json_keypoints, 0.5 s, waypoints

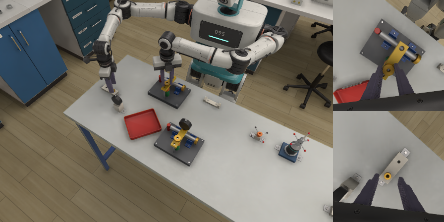R 484 -441 54, 0 0 -100, -91 -42 0, 51. L 377 -162 118, 0 0 -100, -62 79 0, 30. Base. Camera 1066 189 959, -51 -26 -82, -46 89 0
{"right": {"points": [483.9, -441.1, 174.1, 516.2, -426.6, 54.0, 451.5, -456.3, 54.1]}, "left": {"points": [376.4, -162.1, 238.2, 361.1, -142.4, 118.2, 392.0, -181.7, 118.2]}, "base": [0.0, 0.0, 0.000]}

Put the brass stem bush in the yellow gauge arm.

{"left": {"points": [376.3, -162.1, 238.2, 386.4, -141.1, 118.2, 366.7, -182.9, 118.1]}}
